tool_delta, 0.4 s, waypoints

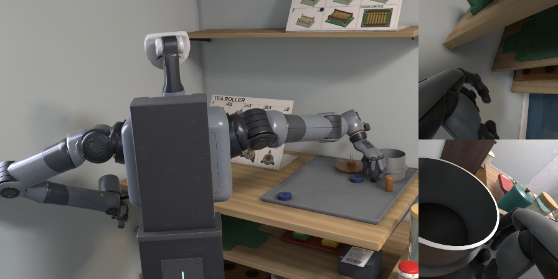R 572 698 1744, 0 100 0, 50 0 -86, 35, tips 16 21 123, 26 72 124, 6 73 124, -13 40 66. L -376 807 1675, 0 100 0, 10 0 -100, 16, tips 18 -24 107, 26 -69 109, 6 -44 75, -13 -40 67. Base. Camera 1530, -2 29 96, 100 7 0

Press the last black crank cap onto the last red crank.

R500500513500500501501t500500500i500500500r500500500 L500500500500500500501t500500500i500501500m500500499r500500500 B500500500
